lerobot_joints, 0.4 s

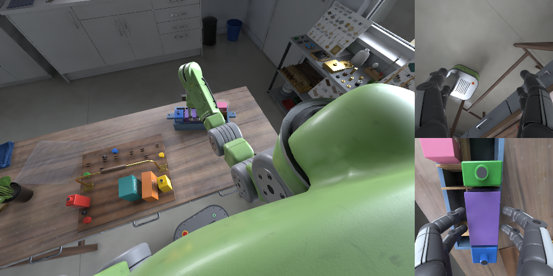R joints 5 16 42 47 131 132 -26, 592 -245 106, 0 0 -100, -88 47 0, 64, tips 18 -40 147, 18 40 147, -18 40 147, -18 -41 147. L joints 93 -20 75 55 125 141 -120, 63 598 124, 0 0 -100, 89 45 0, 126, tips 18 74 147, 18 -74 147, -18 -74 147, -18 74 147. Torso joints 809. Base. Head -30 60. Camera 90 -32 779, 43 -25 -87, -50 -87 0
{"right_j1.pos": 5.3, "right_j2.pos": 16.2, "right_j3.pos": 41.5, "right_j4.pos": 47.2, "right_j5.pos": 131.2, "right_j6.pos": 132.4, "right_j7.pos": -25.9, "right_grip.pos": 51, "right_thumb_x.pos": 18.3, "right_thumb_y.pos": -40.4, "right_thumb_z.pos": 146.7, "right_index_x.pos": 18.4, "right_index_y.pos": 40.1, "right_index_z.pos": 146.7, "right_middle_x.pos": -18.4, "right_middle_y.pos": 40.1, "right_middle_z.pos": 146.6, "right_ring_x.pos": -18.4, "right_ring_y.pos": -40.6, "right_ring_z.pos": 146.6, "left_j1.pos": 92.7, "left_j2.pos": -20.1, "left_j3.pos": 74.7, "left_j4.pos": 54.9, "left_j5.pos": 125.5, "left_j6.pos": 140.9, "left_j7.pos": -120.5, "left_grip.pos": 100, "left_thumb_x.pos": 18.4, "left_thumb_y.pos": 74.0, "left_thumb_z.pos": 146.6, "left_index_x.pos": 18.4, "left_index_y.pos": -74.1, "left_index_z.pos": 146.5, "left_middle_x.pos": -18.4, "left_middle_y.pos": -74.1, "left_middle_z.pos": 146.5, "left_ring_x.pos": -18.4, "left_ring_y.pos": 74.1, "left_ring_z.pos": 146.5, "t1.pos": 808.6, "forward.pos": 0.0, "left.pos": 0.0, "turn_left.pos": 0.0, "pan.pos": -30.0, "tilt.pos": 60.0}

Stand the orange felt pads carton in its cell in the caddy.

{"right_j1.pos": 1.9, "right_j2.pos": 9.0, "right_j3.pos": 53.6, "right_j4.pos": 48.4, "right_j5.pos": 122.9, "right_j6.pos": 144.2, "right_j7.pos": -31.8, "right_grip.pos": 87, "right_thumb_x.pos": 18.3, "right_thumb_y.pos": -64.2, "right_thumb_z.pos": 146.9, "right_index_x.pos": 18.4, "right_index_y.pos": 65.1, "right_index_z.pos": 146.9, "right_middle_x.pos": -18.4, "right_middle_y.pos": 65.1, "right_middle_z.pos": 146.8, "right_ring_x.pos": -18.4, "right_ring_y.pos": -65.3, "right_ring_z.pos": 146.8, "left_j1.pos": 92.7, "left_j2.pos": -20.1, "left_j3.pos": 74.7, "left_j4.pos": 54.8, "left_j5.pos": 125.5, "left_j6.pos": 140.9, "left_j7.pos": -120.5, "left_grip.pos": 100, "left_thumb_x.pos": 18.4, "left_thumb_y.pos": 74.0, "left_thumb_z.pos": 146.6, "left_index_x.pos": 18.4, "left_index_y.pos": -74.1, "left_index_z.pos": 146.5, "left_middle_x.pos": -18.4, "left_middle_y.pos": -74.1, "left_middle_z.pos": 146.5, "left_ring_x.pos": -18.4, "left_ring_y.pos": 74.1, "left_ring_z.pos": 146.5, "t1.pos": 808.6, "forward.pos": 0.0, "left.pos": 0.0, "turn_left.pos": 0.0, "pan.pos": -30.0, "tilt.pos": 59.9}
